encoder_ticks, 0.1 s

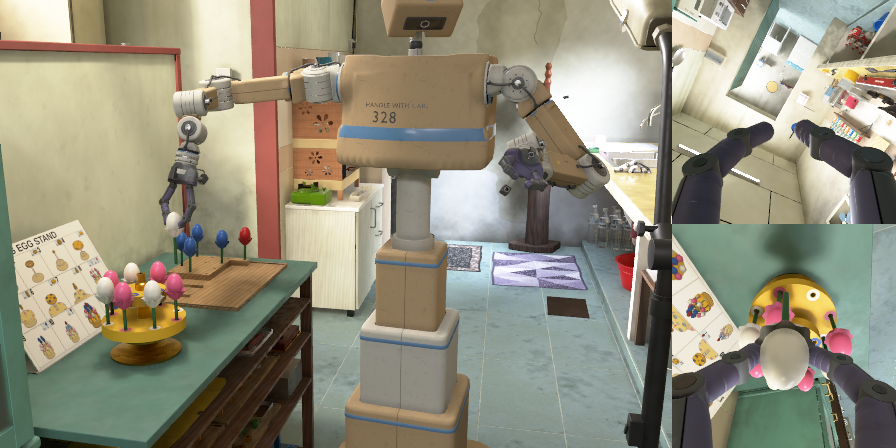R joints 74 72 -78 89 -69 -15 29, 433 -527 305, 33 -8 -94, 26 96 1, 33, tips 0 -25 146, 0 25 147. L joints 7 40 -24 128 25 -48 -33, 519 328 466, 99 4 -14, -10 85 -52, 16, tips 0 16 146, 0 -16 147. Torso joints 693. Base. Camera 1916 409 691, -92 -31 -23, -32 95 -1
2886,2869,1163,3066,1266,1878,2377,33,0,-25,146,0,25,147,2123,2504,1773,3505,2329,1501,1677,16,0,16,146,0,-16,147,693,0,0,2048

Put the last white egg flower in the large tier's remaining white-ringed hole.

2885,2873,1164,3072,1268,1878,2379,18,0,-18,144,0,15,144,2121,2503,1773,3509,2334,1501,1671,16,0,17,146,0,-16,147,693,20,8,2087
